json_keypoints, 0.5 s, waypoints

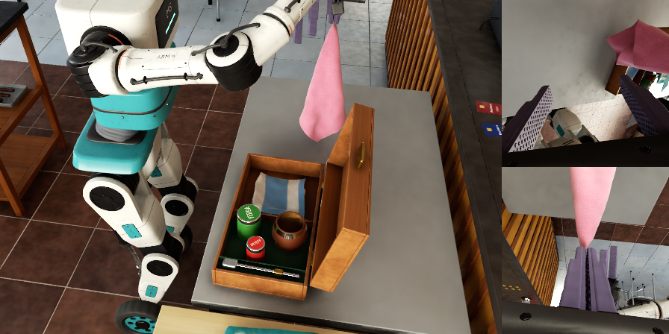R 539 53 404, 7 58 -81, -99 12 1, 2. L 477 311 209, 2 -72 -70, 40 -64 66, 89. Base. Camera 451 -1074 973, -7 72 -69, 99 10 0
{"right": {"points": [530.7, -16.6, 502.1, 549.6, 51.4, 404.4, 528.0, 54.1, 404.5]}, "left": {"points": [474.8, 396.5, 292.8, 498.4, 275.9, 245.1, 455.0, 345.5, 172.8]}, "base": [0.0, 0.0, 0.000]}

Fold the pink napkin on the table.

{"right": {"points": [551.4, -17.6, 502.0, 586.9, 43.9, 404.5, 564.2, 52.2, 404.5]}, "left": {"points": [474.4, 396.4, 292.5, 446.4, 278.3, 240.9, 507.2, 342.5, 176.6]}, "base": [-0.4, -0.1, 0.000]}
